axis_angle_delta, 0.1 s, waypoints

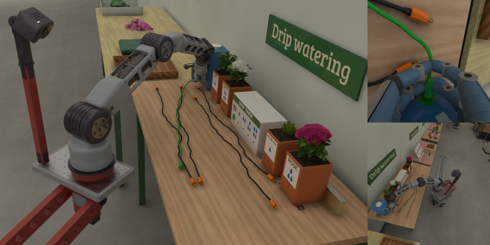R 1155 30 48, 40 34 -85, 55 66 52, 0, tips 18 -1 146, 18 9 148, -18 11 146, -18 -13 146. Base. Camera -492 -859 777, 76 44 -47, 52 -85 4

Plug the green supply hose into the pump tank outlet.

position: 0.7 -0.7 0.2; rotation: -0.55 -0.46 -0.69 0.7; thumb: 0.0 3.1 -2.2; index: 0.0 -4.4 -3.5; middle: 0.0 -4.1 -2.9; ring: 0.0 4.0 -2.7
base: 0.0 0.0 0.0
